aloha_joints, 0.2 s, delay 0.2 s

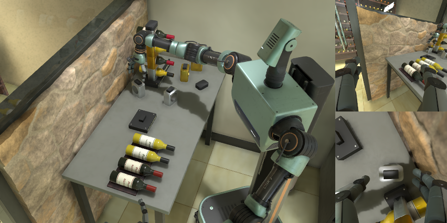R joints 28 64 48 64 -90 26, 444 -716 149, 19 10 -98, 46 -89 0, 95, tips 0 -56 145, 12 55 147, -12 55 147. L joints 35 19 61 97 -76 10, 678 190 234, 41 -90 -12, -91 -41 0, 126, tips 0 75 145, 12 -74 147, -12 -74 147. Torso joints 690. Base. Camera 691 799 1327, -20 -69 -70, -96 28 0
[0.615, 0.337, 1.069, 1.685, -1.328, 0.173, 1.00, 0.000, 0.075, 0.145, 0.012, -0.074, 0.147, -0.012, -0.074, 0.147, 0.485, 1.122, 0.833, 1.121, -1.566, 0.448, 0.75, 0.000, -0.056, 0.145, 0.012, 0.055, 0.147, -0.012, 0.055, 0.147, 0.690, 0.000, 0.000, 0.000]

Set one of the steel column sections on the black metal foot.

[0.615, 0.337, 1.069, 1.684, -1.328, 0.173, 1.00, 0.000, 0.075, 0.145, 0.012, -0.074, 0.147, -0.012, -0.074, 0.147, 0.487, 1.105, 0.809, 1.108, -1.547, 0.432, 0.75, 0.000, -0.056, 0.146, 0.012, 0.056, 0.147, -0.012, 0.056, 0.147, 0.690, 0.000, 0.000, 0.001]
